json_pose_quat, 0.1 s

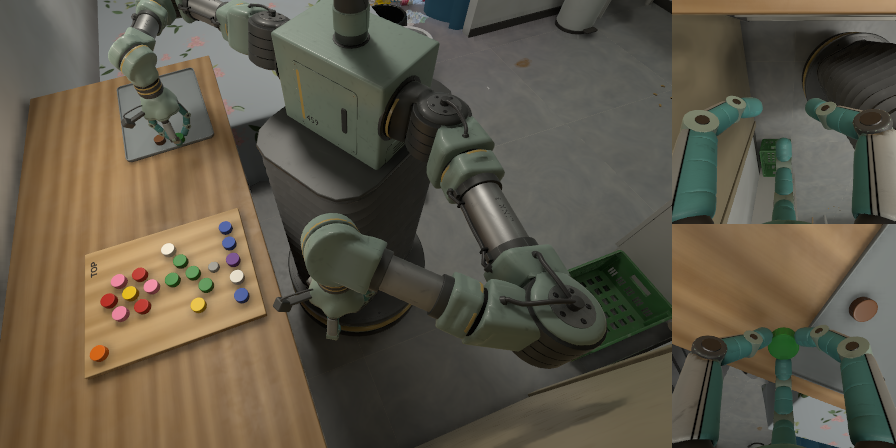R 273 -415 860, -1 -1 -100, -46 -89 1, 26, tips 0 -21 146, 18 10 146, -19 10 146. L 366 257 914, 0 0 -100, 2 -100 0, 48, tips 0 32 146, 28 -16 147, -27 -16 147. Base. Camera 521 420 1574, -37 -37 -85, -66 75 -4
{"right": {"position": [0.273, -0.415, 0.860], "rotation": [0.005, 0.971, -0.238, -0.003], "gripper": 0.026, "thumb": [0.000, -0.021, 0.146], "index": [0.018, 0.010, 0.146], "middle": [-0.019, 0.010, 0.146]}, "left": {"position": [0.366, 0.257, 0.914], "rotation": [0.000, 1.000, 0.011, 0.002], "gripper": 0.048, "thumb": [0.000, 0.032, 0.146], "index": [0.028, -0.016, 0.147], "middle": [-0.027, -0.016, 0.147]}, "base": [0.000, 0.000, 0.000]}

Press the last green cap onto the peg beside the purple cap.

{"right": {"position": [0.309, -0.349, 0.859], "rotation": [0.001, 0.971, -0.240, -0.002], "gripper": 0.011, "thumb": [0.000, -0.012, 0.142], "index": [0.005, 0.004, 0.140], "middle": [-0.007, 0.003, 0.140]}, "left": {"thumb": [0.000, 0.033, 0.146], "index": [0.028, -0.016, 0.146], "middle": [-0.028, -0.016, 0.146]}}
